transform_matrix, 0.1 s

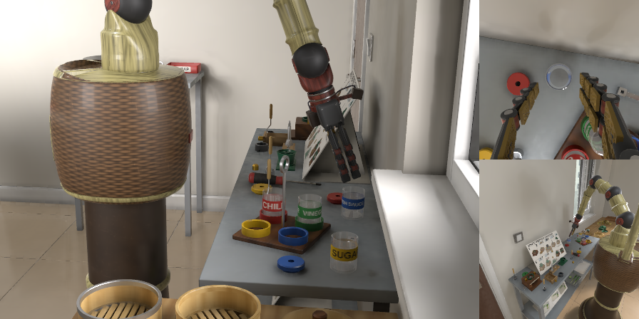R 620 -290 127, 34 6 -94, 17 -98 0, 66. Camera 472 -1832 603, -7 96 -29, 100 7 1
matrix: 0.925 0.173 0.338 0.620 0.163 -0.985 0.056 -0.290 0.343 0.004 -0.939 0.127; gripper: 0.066

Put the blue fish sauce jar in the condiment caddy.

matrix: 0.925 0.172 0.339 0.625 0.163 -0.985 0.056 -0.289 0.344 0.004 -0.939 0.113
